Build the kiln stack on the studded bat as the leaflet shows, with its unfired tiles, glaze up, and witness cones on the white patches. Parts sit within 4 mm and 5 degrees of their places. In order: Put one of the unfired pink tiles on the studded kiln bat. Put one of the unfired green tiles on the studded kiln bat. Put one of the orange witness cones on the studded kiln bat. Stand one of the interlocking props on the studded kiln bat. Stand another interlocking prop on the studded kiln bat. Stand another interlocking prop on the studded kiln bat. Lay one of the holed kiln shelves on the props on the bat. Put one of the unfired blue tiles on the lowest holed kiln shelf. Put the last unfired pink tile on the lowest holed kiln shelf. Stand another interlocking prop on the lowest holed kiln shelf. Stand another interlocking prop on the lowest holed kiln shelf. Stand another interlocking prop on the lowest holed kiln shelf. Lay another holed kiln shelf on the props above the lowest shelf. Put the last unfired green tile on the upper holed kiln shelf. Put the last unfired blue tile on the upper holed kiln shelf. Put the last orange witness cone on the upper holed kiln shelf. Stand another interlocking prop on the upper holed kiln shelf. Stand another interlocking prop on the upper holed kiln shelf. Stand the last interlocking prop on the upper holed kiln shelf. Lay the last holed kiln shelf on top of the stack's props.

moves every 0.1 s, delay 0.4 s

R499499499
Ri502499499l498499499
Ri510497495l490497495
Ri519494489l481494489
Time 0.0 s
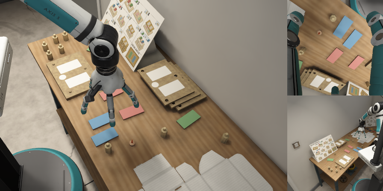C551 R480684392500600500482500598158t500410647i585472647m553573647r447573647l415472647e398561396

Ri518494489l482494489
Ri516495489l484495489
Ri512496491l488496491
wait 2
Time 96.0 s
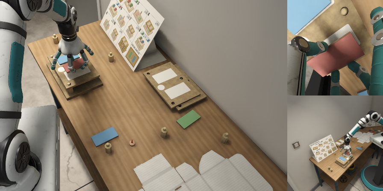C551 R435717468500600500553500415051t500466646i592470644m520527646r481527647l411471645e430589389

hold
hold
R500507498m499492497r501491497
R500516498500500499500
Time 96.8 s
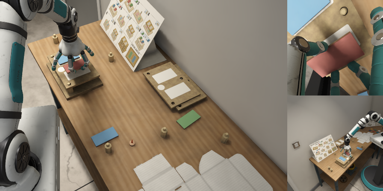C551 R435721468500600500553500415051t500466646i592470644m519527646r480527646l411471645e431591391

Rm501501500
Rr499501500
Rt500499500m501501500
Rt500497500m502502500r497502500
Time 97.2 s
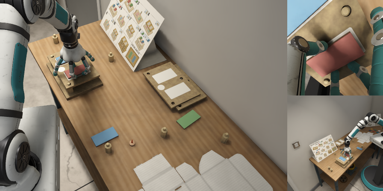C551 R435727468500600500553500415053t500465646i592470644m520528646r480528646l411471645e431594393

Rt500495500m503504500r496504500
Rt500494500m503503500r496504500
Rm502501500
Rt500497500r498502500
R500498499
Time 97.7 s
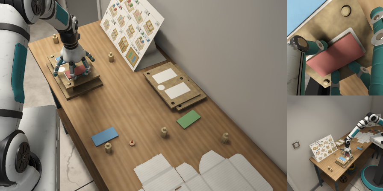C551 R435727468500600500553500415057t500463646i592470644m521530646r479529646l411471645e431594393

R500493499i521493485l477492484
R500487499t500505499i519494487m498498500r502497500l479493486
R500480499t500510498i509497494m496495499r505494499l489496493
R500478499t500499501i507498494m501501501r500501501l492497493
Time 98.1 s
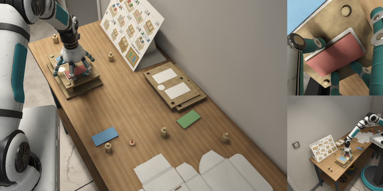C551 R435727468500600500553500415065t500458646i592470644m523531646r476532646l411471645e431594393

R500484499t500497501m502503501
hold
hold
Rl499500499
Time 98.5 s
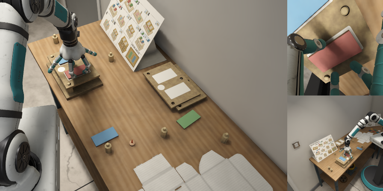C551 R435721468500600500553500415056t500464645i607465634m521529646r478530645l393465634e430590390

Rt500499501m501502501
Rt500491503i496501504m505508503r495507503l504502504
Rt500478504i488504509m515520504r486519504l513504510
Rt500461502i480506514m521528502r477532502l521507515
Rt500462498i480506512m521528498r477532497l523507513
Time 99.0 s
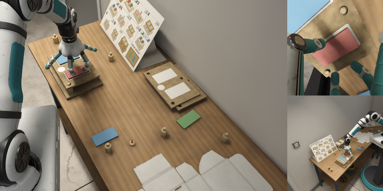C551 R435719468500600500553500415065t500459646i612463630m524533647r476533647l388463629e430590390

Rt500476497i484505509m516523496l516505509
Rt500488497m510514496r492511496
Rt500495498i495502502
Rt500496499
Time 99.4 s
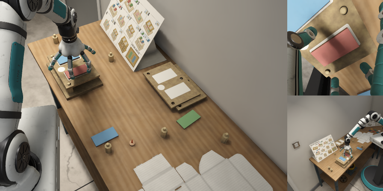C551 R435719468500600500553500415136t500422650i595469642m543559651r455562650l406469643e430590390

R501499496t500506499i497501500m499499499r501498500l503501500
R506499485500498500500t500511500i495502500m497496500r504495500l506502500
R513499471500496500500t500511500i492503500m495493500r505493500l508503500
R521499455500494500500t500509500i491503500m494492500r506492500l509503500
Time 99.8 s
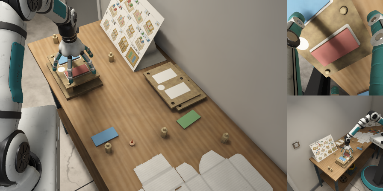C551 R435719468500600500553500415158t500410647i586472647m553573647r447572646l414472647e430590390

R526499444500491500500t500506500i490503500m494492500r506492500l509503500
R528500438500489500500t500505500i490503500m494492500r506491500l510503500
R529500438499488500500t500504500i490503500m494491500r507491500l510503500
R529500438499488500500t500504500i489503500m493491500r507491500l510503500
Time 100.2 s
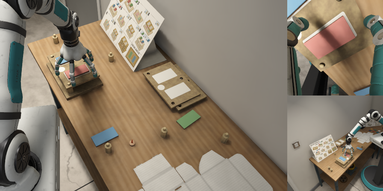C551 R440719457500600501558500418143t500422647i577475647m547565647r453565647l423475647e433583384

R529500438499487500500t500506500i489503500m493491500r507491500l510503500
R529500437499487500500t500507500i489504500m493491500r507491500l510503500
R529500437500487500500t500508500i490504500m494491500r507490500l510504500
R529501438500488500500t500508500i489504500m493491500r507490500l510504500
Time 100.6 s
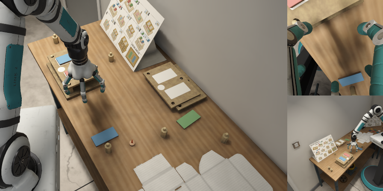C551 R453719431500600501571501430121t500429647i565479647m540555647r461554647l435479647e439573372

R529503439499488499500t500508500i489504500m493490500r507490500l510504500
R528506440499489499500t500508500i489504500m493490500r507490500l511503500
R525509445499491500500t500508500i489504500m493490500r507490500l511503500
R518512459499494500500t500509500i489503500m493490500r507490500l512504500
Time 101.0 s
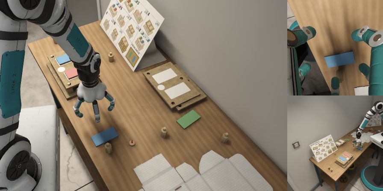C551 R465719405499600501583501444098t500438647i552483647m532545647r469543647l447483647e446567360

R511513475499496499500t500510500i488503500m493490500r507491500l512504500
R505509489t500511500i488503500m493490500r503495500l512504500
Rt500511499i494502499m497495499r503495499l506502499
R500499499500500500500t500511499i495502499m497496499r503496499l506502499
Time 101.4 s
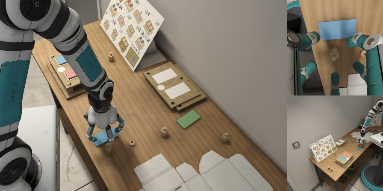C551 R476723383499600501590501456072t500448647i539488647m524533647r477532647l459487647e453566353

Rt500511500r502497500
Rt500501499i497501499m498498499r501498499l503501499
Rt500501500i501500500m500501500r500501500l501500500
R499504499t500502500i498501500m499498500r502498500l503501500
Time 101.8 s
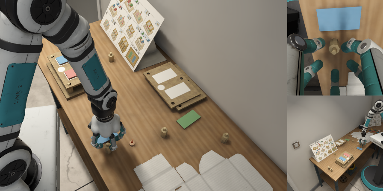C551 R477726380500600500590500457051t500462647i529490646m518525646r482525646l470490647e456567354

R499515499i498501501m499498501
R499523499t500505500
R499525498t500505500
R499522498t500507500i496501500m498497500r502497500l503501500
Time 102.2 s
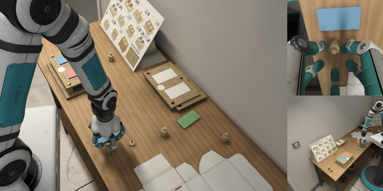C551 R477726380500600500590500457046t500466647i528491646m517524646r483524646l472491646e456567354

R499517498501500499500t500509500i493502500m496495500r504494500l506502500
R499512499t500510500i491503500m494492500r506492500l509503500
Rt500511500i489503500m493491500r507491500l511504500
Rt500505500i494502500m496495500r503496500l505502500
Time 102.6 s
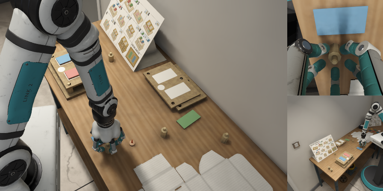C551 R477736380499600500590500457038t500472647i525492647m516521647r485521646l475492646e462574362

R499499498t500503498i495502497m497496497r502496497l503501497
Rt500507495i490503493m493491493r506491493l509502494
R499497499t500511493i485505490m490487490r509487490l515504491
R498487501i484505490m490487490r510487490l516505491
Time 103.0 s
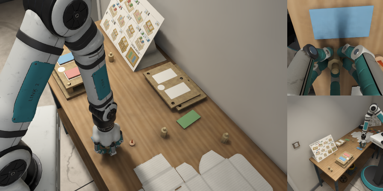C551 R477739380500600500590500457023t500481648i519494649m512516649r489516648l481494648e464577364

R493478508i485505491m491487491r510487491
R484473523500501500500
R475473537r509487492l515505492
R469476546500501500500
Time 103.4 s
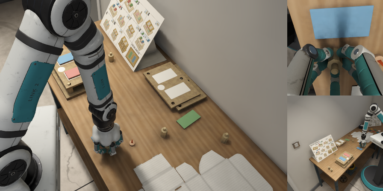C551 R476738380500600500590500457022t500481647i517494647m511515647r489515646l482494646e463575363

R467480549
R466483551500501501500
R465485552500502501500
R465487553
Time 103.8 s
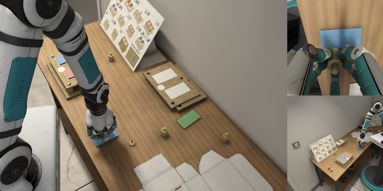C551 R467727394501600500590499456021t500481646i517494647m511515646r489515646l482494646e450569362

R465488553501501501500
R465488552501502501500
R465488552
R465488552500501500500
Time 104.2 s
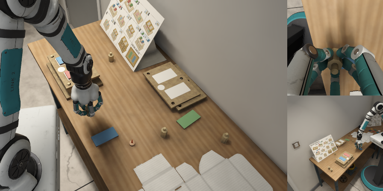C551 R452721416501600499589499454021t500481646i517494647m511515646r489515646l482494646e439570367

R466488552500501500500
R466487552501502501500
R466487552
R465488552501501500500
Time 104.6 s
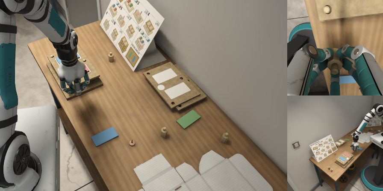C551 R437716439500600499588499453021t500481646i517494647m511515646r489515646l482494646e431574375

R465489552500501500500
R465489553
R466491552501501501500
R467495550501502501500
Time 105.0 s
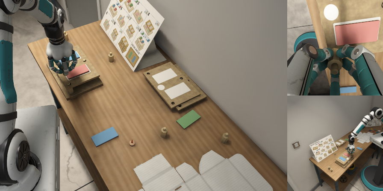C551 R422711462500600499587499451021t500481646i517494647m511515646r489515646l482494646e424582384

R471499544
R479505531t500511494m491488492
R488507518
hold
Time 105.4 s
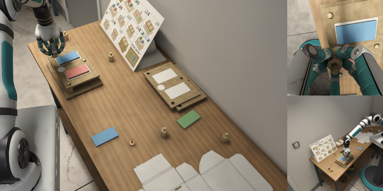C551 R408708484500600499586500449021t500481646i517494647m511515646r489515646l482494646e418597394

hold
R501498499
R501499499501500500500
hold
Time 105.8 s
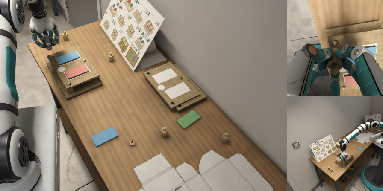C551 R401710494500600499586500449021t500481646i517494646m511515646r489515646l482494646e415609400

hold
R500510499500502500500
R499521499500503499500
R499525499
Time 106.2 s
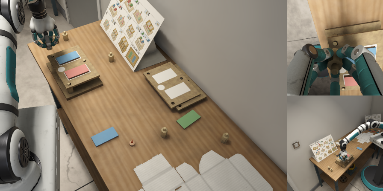C551 R401710494500600500586500449021t500481646i517494646m511515646r489515646l482494646e415608400

R499520499501501500500
R500513498
R501508498
R500505498
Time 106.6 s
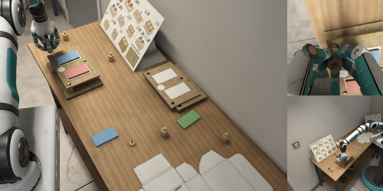C551 R401717494501600500584499446021t500481646i517494646m511515646r489515646l482494646e414612401

R500504499
R500502499
hold
hold
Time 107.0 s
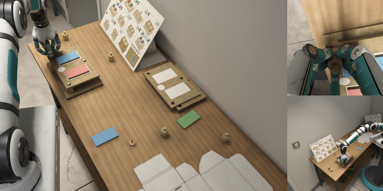C551 R401722494500600500584500446021t500481646i517494646m511515646r489515646l482494646e414614402

R501500498t500506497i493503496m495494496r504493496l508503496
R500501499t500500501i499500500m500499500r500499500l501500500
Rt500499500i501500500m500501500r500501500l499500500
R500501498
Rt500499499i501500499m500500499r500500499l499500499
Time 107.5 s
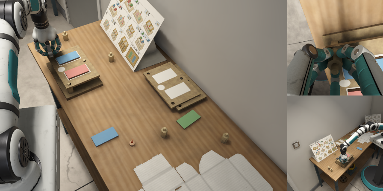C551 R401723494500600500584500446022t500481646i517494646m511515646r489515646l482494646e414615402

Ri501499500m501501500r499501500
Rt500495500i505498500m503504500r497504500l495498500
R501497499t500493500i507498500m505506500r496506500l494498500
R501486499t500495500i505498500m503504500r497504500
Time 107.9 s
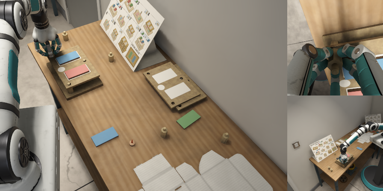C551 R401723494500600500584500446025t500480647i519494647m512517647r488517647l480494647e414615402

R501474499t500499500i501500500m501501500r499501500l499500500
R503466497t500498500i503499500m502502500r498502500l498499500
R508467492l498499500
R523474482499501500500
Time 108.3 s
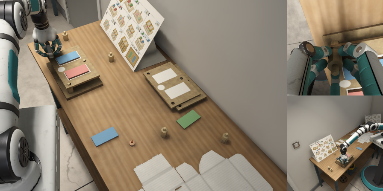C551 R401723494500600500584500446035t500474646i524492647m515521647r485521646l476492646e414614402

R539484472t500499500
R550493464
R554499460500501500500
R554504459
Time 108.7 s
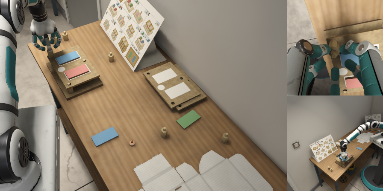C551 R403710492500600501584500446040t500472646i527491647m517523647r483523646l473491646e417603398

R554506459
R554507459500501500500
R554508459
R554508460499501499500
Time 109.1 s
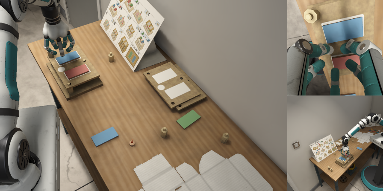C551 R424708477500600500583500444042t500471646i528491647m517523647r483523646l473491646e427589389

R554508460499501499500
R554508460
R554508459500502500500
R553508459
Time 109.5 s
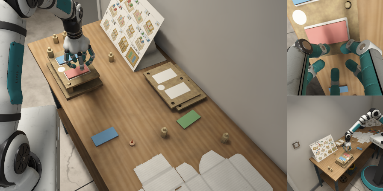C551 R447712460500600501583501444042t500471646i528491647m517523647r483523646l473491646e437581382

R553508460
R553508460499501499500
R554508459
R554508459500501499500
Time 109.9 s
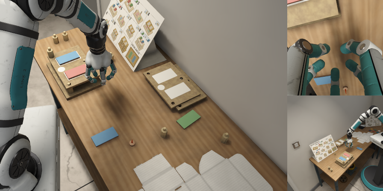C551 R471715443499600500581501442042t500471646i528491647m517523647r483523646l473491646e449578375

R553508459500501499500
R553508460
R553507460500501500500
R552507461
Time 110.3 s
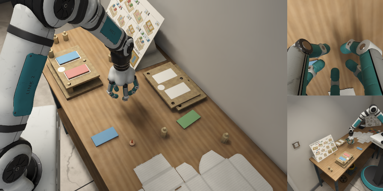C551 R494719426500600500581500441042t500471646i528491647m517523647r483523646l473491646e461579369

R548507463499501499500
R537505470499501499500
R525503480
R513501490
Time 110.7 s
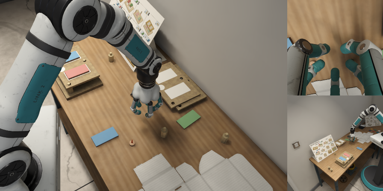C551 R517723410499600500580501440042t500471646i528491647m517523647r483523646l473491646e473582363

hold
hold
hold
hold
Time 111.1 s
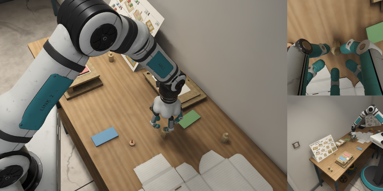C551 R532725399499600500579500439042t500471646i528491647m517523647r483523646l473491646e480585359

hold
R498499499
hold
hold
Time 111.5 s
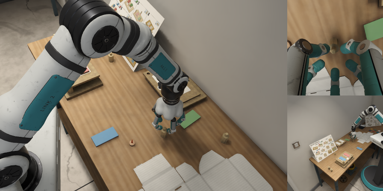C551 R532725399500600499579500439042t500471646i528491647m517523647r483523646l473491646e480585359

hold
R499510499t500502500i498501500m498498500r502498500l502501500
R498521499501500500500t500503499i495502498m497496498r503496499l504501499
R498526498t500501500i499500500m499499500r500499500l500500501
R499525498t500502500i498501500m499498500r501498500l502501500
R498520499t500505501i495501501m497496501r503496501l505502501
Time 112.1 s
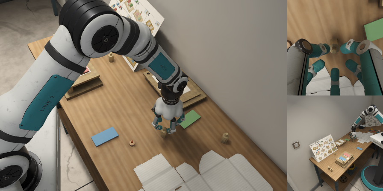C551 R532726399500600500579500439042t500471646i528491647m517523647r483523646l473491646e480585360

R498513499t500509500i492503500m495493500r505493500l509503500
R499506499t500511500i489503500m493491500r507491500l511503500
Rt500502499i497501499m498497499r502497499l503501499
Rt500504497i494502496m496494496r504495496l506502496
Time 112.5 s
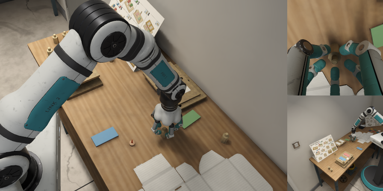C551 R532737399500600500579500439036t500474646i525492646m515521646r484521646l475492646e484592363

Rt500508494i489504492m492490492r508490492l512504492
Rt500510494i486505491m491488491r509488491l514505491
Ri487504493r508489493l513504493
R498493499t500509496
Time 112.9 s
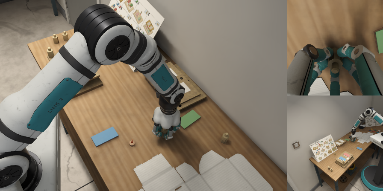C551 R531739399500600500579500439024t500480647i519494647m512516648r488516647l481494647e485593363

R496485501500501500500m492489493
R488477510500502500500
R476473523500504499500
R464474534500506500500
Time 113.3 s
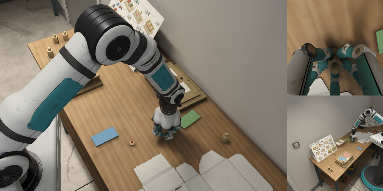C551 R531739399500600500579500439022t500481645i518494645m511515646r488515646l482494646e485592363

R457478540500508500500
R454483543500509500500
R453486544500510500500
R454488545500510501500
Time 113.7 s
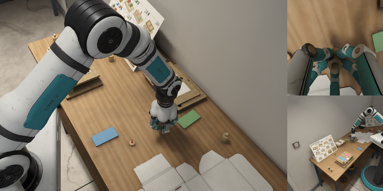C551 R524730405501600500577500436022t500481646i518494645m511515646r488515646l482494646e476586365

R453489545501510501500
R453489545501511500500
R453489544501511500500
R453489544501511500500
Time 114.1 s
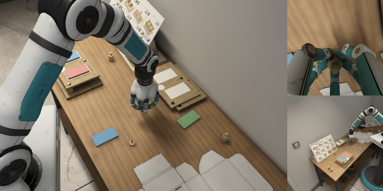C551 R505724424501600500567499426022t500481646i518494645m511515646r488515646l482494646e464583372

R453490544500511500500
R453490545500511501500
R453490545501511501500
R453489544501510500500
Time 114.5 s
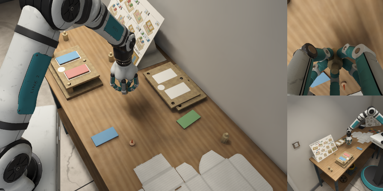C551 R485719444501600500555500416022t500481646i518494645m511515646r488515646l482494646e453584380

R453489544501509500500
R454490544500509500500
R455490543500508500500t500509495i488503494m493489493r509490493l512505493
R461491536501506500500
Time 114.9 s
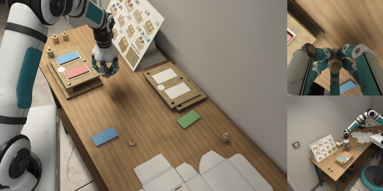C551 R465716463501600500540500408022t500481646i518494645m511515646r488515646l482494646e443589387

R472493526501504501500
R484496515
R494498506501501500500
R499499500
